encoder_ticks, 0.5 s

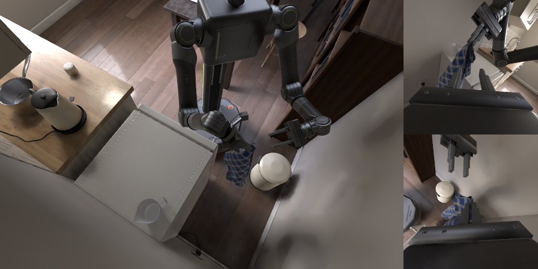R joints 47 13 102 53 -106 120, 606 -91 319, 34 63 -70, 90 1 44, 4. L joints 39 11 82 90 -87 135, 590 35 281, 0 -98 -17, -97 -4 26, 40. Torso joints 800. Camera 836 -354 1103, -38 11 -92, 25 97 1
2581,2195,3208,2653,846,3410,4,2488,2168,2978,3073,1053,3585,40,800

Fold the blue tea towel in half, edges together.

2581,2196,3209,2653,847,3411,3,2488,2168,2978,3073,1052,3585,40,800
